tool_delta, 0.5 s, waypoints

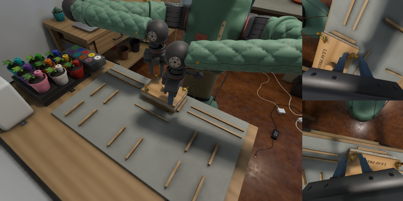R 24 507 619, 0 100 0, 98 0 -18, 36. L 86 506 457, 0 100 0, -36 0 -93, 36. Camera 598, 0 75 66, 100 0 0

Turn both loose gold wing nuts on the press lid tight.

R500500500501500371500 L501500499500500371500
